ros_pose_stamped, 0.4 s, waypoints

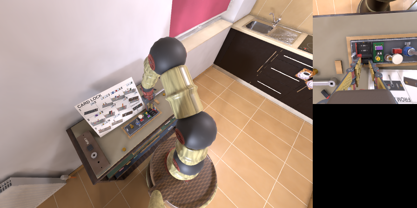R 507 -40 56, 1 0 -100, -21 98 -1, 26. Base. Camera 36 157 905, 47 -26 -84, -49 -87 0
pose: {position: {x: 0.5068, y: -0.0402, z: 0.0561}, orientation: {x: -0.107, y: 0.994, z: -0.003, w: 0.003}}
gripper: {position: 0.0264}
base: {forward: 0.0000, left: 0.0000, turn_left: 0.000}

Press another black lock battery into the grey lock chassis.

pose: {position: {x: 0.5052, y: -0.0398, z: 0.0383}, orientation: {x: -0.107, y: 0.994, z: -0.003, w: 0.003}}
base: {forward: -0.0001, left: 0.0000, turn_left: 0.000}
